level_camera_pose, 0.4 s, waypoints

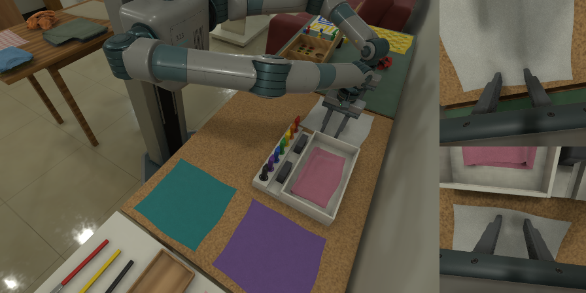R 439 695 680, 0 100 0, -80 0 59, 45. L 557 691 831, 1 100 -1, -80 2 59, 45. Base. Camera 711, 0 76 66, 100 0 0
R610674420500600500420500559045 L639673458501600499420502559045 B500500500

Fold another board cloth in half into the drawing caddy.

R610675420500600500419500559041 L639675458500600500420500560040
